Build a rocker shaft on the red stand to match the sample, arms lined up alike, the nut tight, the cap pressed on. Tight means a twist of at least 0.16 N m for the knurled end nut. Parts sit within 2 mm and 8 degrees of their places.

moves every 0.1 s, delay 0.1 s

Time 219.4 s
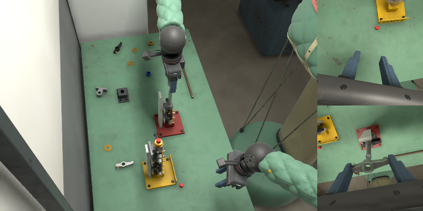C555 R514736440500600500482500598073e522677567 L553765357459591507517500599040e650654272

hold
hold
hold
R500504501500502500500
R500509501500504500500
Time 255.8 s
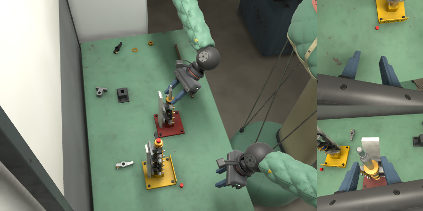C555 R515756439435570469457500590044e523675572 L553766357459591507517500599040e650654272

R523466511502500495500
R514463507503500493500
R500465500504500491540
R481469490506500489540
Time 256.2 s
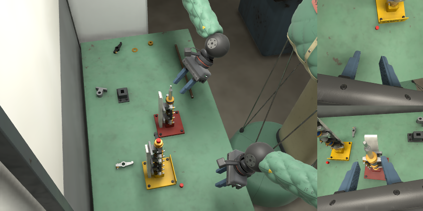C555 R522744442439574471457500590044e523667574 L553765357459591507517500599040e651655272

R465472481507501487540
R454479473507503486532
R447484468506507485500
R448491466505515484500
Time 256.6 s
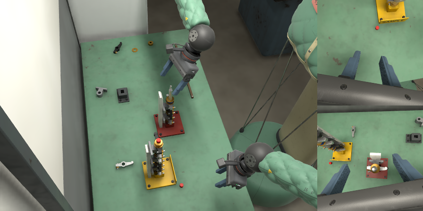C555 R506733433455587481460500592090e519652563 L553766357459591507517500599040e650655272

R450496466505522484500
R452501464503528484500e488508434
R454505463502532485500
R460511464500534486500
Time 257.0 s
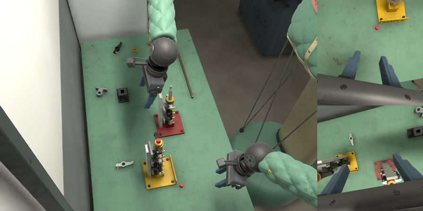C555 R485733419474596498492500600090e514654540 L553765357459591507517500599040e650654272

R464518463498536486500
R471526466496537488500
R477535468495539490500e504537445
R485545472495539494500e507540453
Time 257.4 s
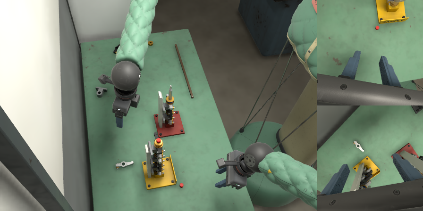C555 R472739405492600503536500593090e513663523 L553765357459591507517500599040e650654272

R492551477497538497500e509540457
R498559483498537499500e511542463
R501563487499534501500e513543466
R503566493500530501500e514543469
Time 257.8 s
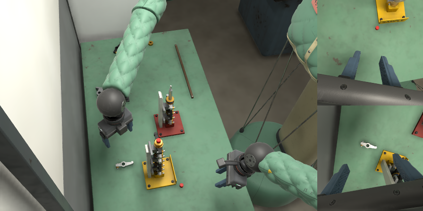C555 R467760394501600500580499560090e516677508 L553765357459591507517500599040e650654272

R504567495500527501500e516543469
R503560498500522502500e516539472
R503552500500518501500e517535475
R502540501500512501500
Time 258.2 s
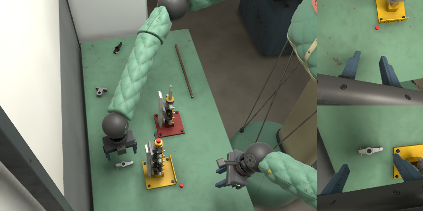C555 R467790391501600500598499522090e522696498 L553765357459591507517500599040e650654272

R502529501499508501500
R502514501
R501504502500501501500
hold
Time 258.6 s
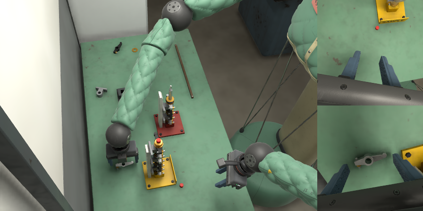C555 R468801391500600500599500512090e524701497 L553765357459591507517500599040e650654272

R501498501500500500500
hold
R502502501500499500500
R502505501500498500500
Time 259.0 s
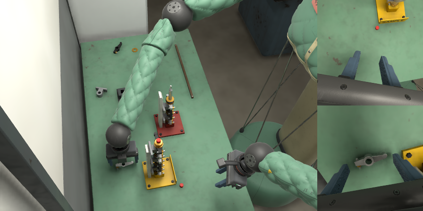C555 R468801391500600500599500512090e524701496 L553765357459591507517500599040e650654272

R502507501
R501507501
R501507502
R501506502
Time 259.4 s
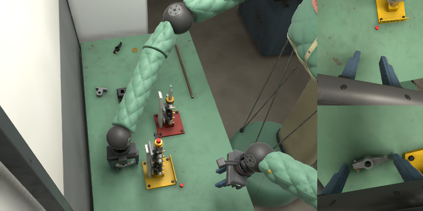C555 R468805391500600500599500513090e526703495 L553765357459591507517500599040e650654272

R501505502
R501503501
hold
hold
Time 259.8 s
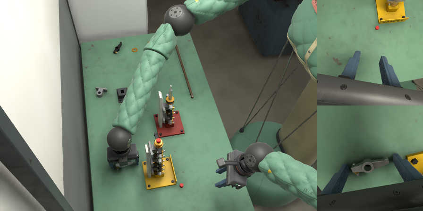C555 R468807391500600500599500513090e526705494 L553765357459591507517500599040e650654272

R501498501500500500475
hold
hold
hold
hold
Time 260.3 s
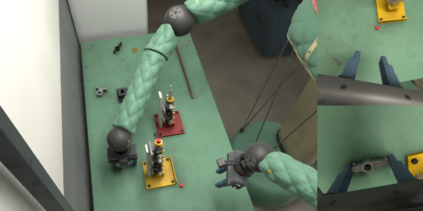C555 R468807391500600500599500513073e526705494 L553765357459591507517500599040e650654272

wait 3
R501490502
R501481502e499492495
R501470503500496501500e495486500
R502462505500490500500e493483504
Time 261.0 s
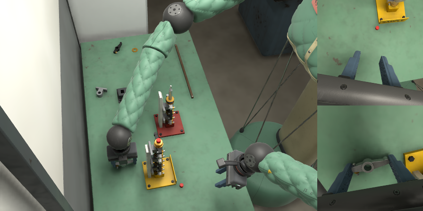C555 R468801391500600500599500515073e524700497 L553765357459591507517500599040e650654272

R506453512500483500500e489479516
R509446519500477500500e487473526
R514445525500473499500e488472533
R518446528500471499500e489472533
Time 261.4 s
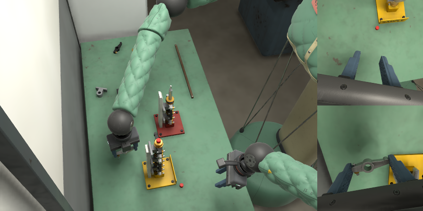C555 R471784396499600500592501539073e519692507 L553765357459591507517500599040e650654272

R522449531500470499500e491473536
R525451532500469499500e493473536
R528452534500468499500e495474538
R530455535500468499500e497476537
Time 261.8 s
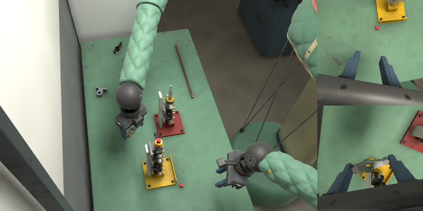C555 R480764409499600500567501575073e515678525 L553765357459591507517500599040e650654272

R533458535501469499500e499477534
R535460536501470500500
R538463537500470500500
R540467537500471499500
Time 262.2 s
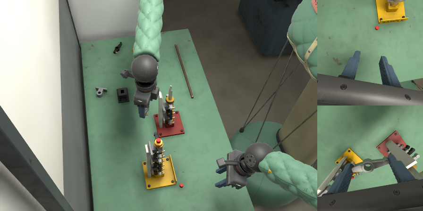C555 R493747423499600500528501596073e515667543 L553765357459591507517500599040e650654272

R541471537501472499500e505483532
R541476535501474499500e506485531 Le492499501
R534484528500480499500e506494524
R524491519500487499500e504498515
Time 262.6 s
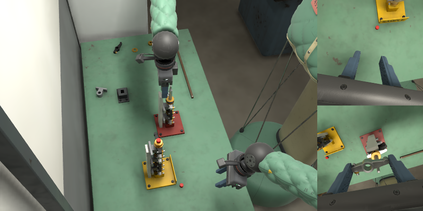C555 R511735438499600499488500599073e518658563 L553765357458591507517500599040e650654272

R513501511501494499500e501502505
R505501505
R502499501500499500500
hold
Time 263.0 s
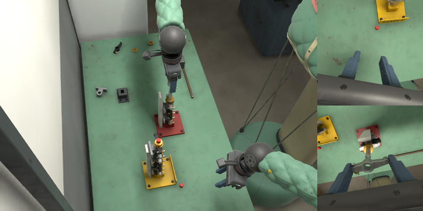C555 R514736440500600500482500598073e519658565 L553766357459591507517500599040e650654272

hold
hold
hold
R501503502500502500500
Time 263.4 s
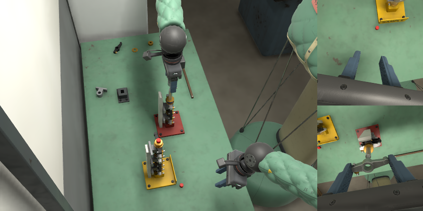C555 R515736440500600500482500598073e519658565 L553765357459591507517500599040e650654272

R501509501500504500500
R501513501
R501514501
R501515502
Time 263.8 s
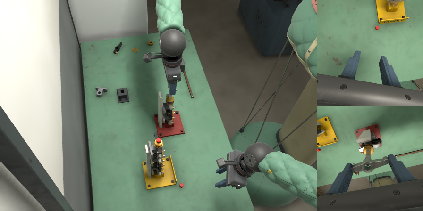C555 R514741440500600500485500599073e519661564 L553765357459591507517500599040e650654272

R501515502
R501516501
R501516501499500502500
R500512501498500508500
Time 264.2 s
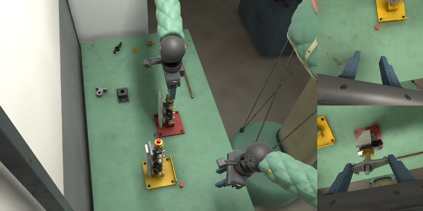C555 R515748440500600500485500599073e519664564 L553765357459591507517500599040e650654272

R500507501497500515500e499499496
R500505501497500519500
R500507502497500521500
R500510501497500521500
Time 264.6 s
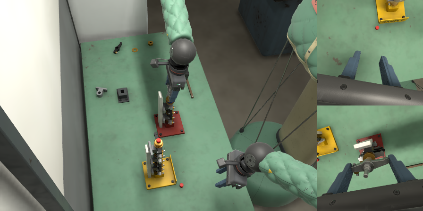C555 R514751440475597496485500599073e519665564 L553765357459591507517500599040e651655272

R500510501497500520500
R500511501497500520500
R500510501497500519500
R501508501498500510500
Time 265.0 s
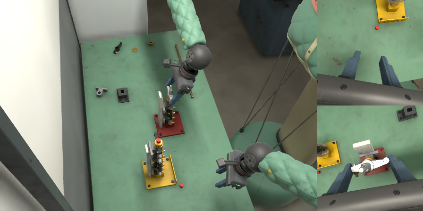C555 R514755440453588493485500599073e519668563 L553765357459591507517500599040e650654272

R501505502500500500513
R501502502
hold
R501499501500500499500
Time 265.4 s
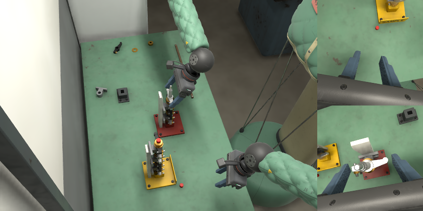C555 R514757440450586492485500599086e519670562 L553765357459591507517500599040e650655272

hold
hold
hold
R506490502
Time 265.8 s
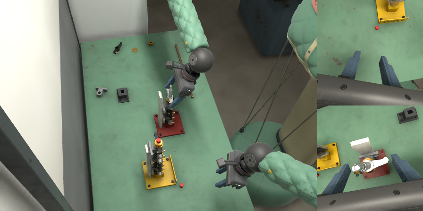C555 R514757440451587492485500599086e519670562 L553765357459591507517500599040e650654272

R511480503500501500500
R512473502500503498500
R508472501501506495500
R496471499501511491500
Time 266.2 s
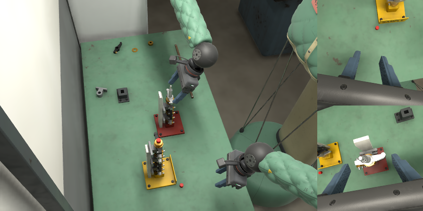C555 R517748441453588495490500599086e519666562 L553765357459591507517500599040e651654272

R483474498501516488500
R466481499499522485500
R453488502498526483460e499501495
R446499508496528482460e501510501
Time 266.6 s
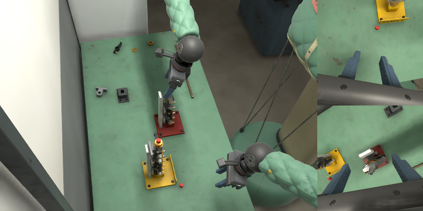C555 R505741440472596505519500598086e518663562 L553765357459591507517500599040e650654272

R445508512494529482460e502517502
R446517517492529483472
R447520519491530485500
R450525523490529487500
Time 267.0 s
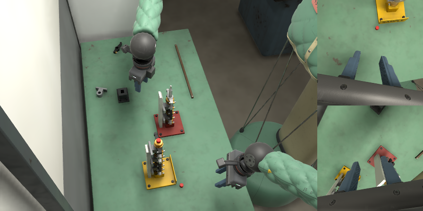C555 R484746445496600502553500585044e520668564 L553765357459591507517500599040e650654272

R452528525489529488500
R454532526488529490500e508530508
R456535527488529492500
R457537530488529495500
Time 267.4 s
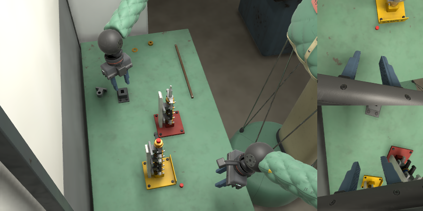C555 R462760456512598482586499550044e524683571 L553765357459591507517500599040e651654272

R460539530489528497500
R462540531492527499500
R464543531495526500500e507525498
R468544530497525501500e505521495
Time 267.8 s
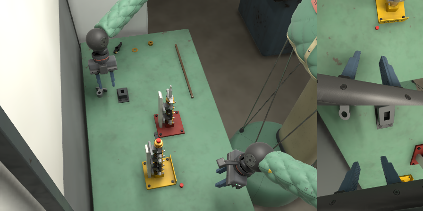C555 R447775468506594468598499518044e528692575 L553765357459591507517500599040e651654272

R471544529499523501500
R477540525500520501500
R484535519500517501500
R492525511500512501500
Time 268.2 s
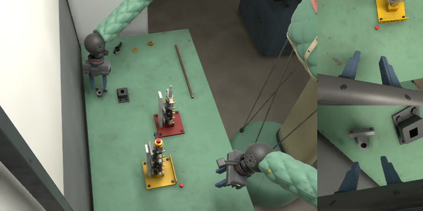C555 R435794480495594466599499483044e532702575 L553765357459591507517500599040e651654272

R498514505501506501500
R500505502
hold
hold
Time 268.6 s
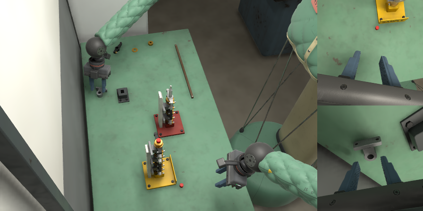C555 R434798481493594467598500478044e532703574 L553765357459591507517500599040e651654272

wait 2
R502503501
R503507501
R503509501
R502508501
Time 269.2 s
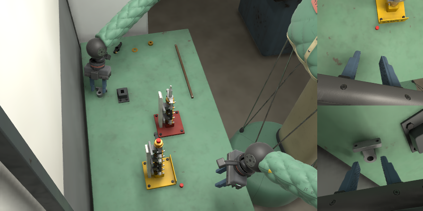C555 R434801481493594467598500478044e532705574 L553765357459591507517500599040e651654272

R502508500e498506487
R501508500e497506486
R500506500e498506487
R501504501e498507488
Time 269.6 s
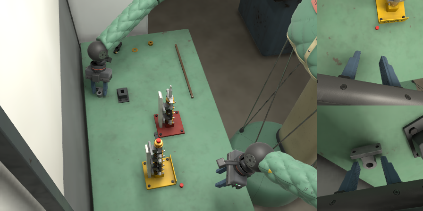C555 R434805481493594467598500478044e532706572 L553765357459591507517500599040e651654272

R501501501
hold
R501498501499500500476
hold
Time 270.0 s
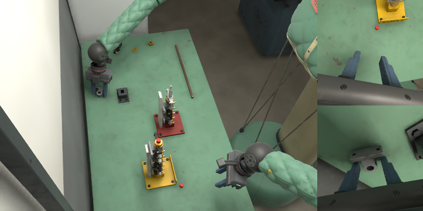C555 R435806481493594467598500478044e532707572 L553765357459591507517500599040e651654272

R501498501500500500500
R501499501
hold
hold
